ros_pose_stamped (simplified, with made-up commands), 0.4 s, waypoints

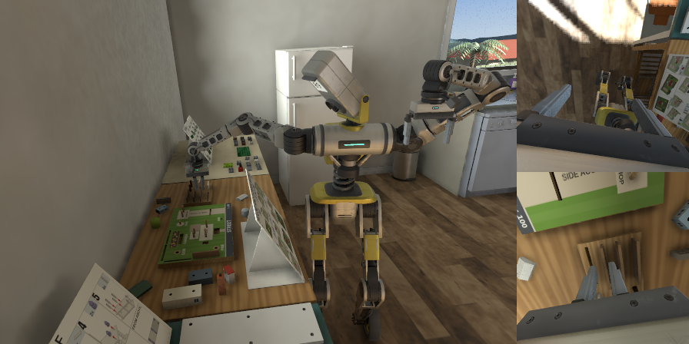R -141 -701 863, 1 0 -100, 21 -98 0, 22. L 289 181 1223, 0 0 -100, 0 -100 0, 110. Base. Camera 1264 -259 1540, -92 -9 -39, -7 100 -5
right_pose: {position: {x: -0.1408, y: -0.7012, z: 0.8630}, orientation: {x: -0.995, y: -0.103, z: -0.003, w: 0.002}}
right_gripper: {position: 0.0220}
left_pose: {position: {x: 0.2892, y: 0.1815, z: 1.2232}, orientation: {x: 1.000, y: 0.000, z: 0.000, w: 0.001}}
left_gripper: {position: 0.1100}
base: {forward: 0.0000, left: 0.0000, turn_left: 0.000}

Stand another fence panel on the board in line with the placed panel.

right_pose: {position: {x: -0.1590, y: -0.7069, z: 0.8538}, orientation: {x: -0.996, y: -0.092, z: 0.001, w: 0.000}}
left_pose: {position: {x: 0.2894, y: 0.1815, z: 1.2231}, orientation: {x: 1.000, y: 0.000, z: 0.000, w: 0.000}}
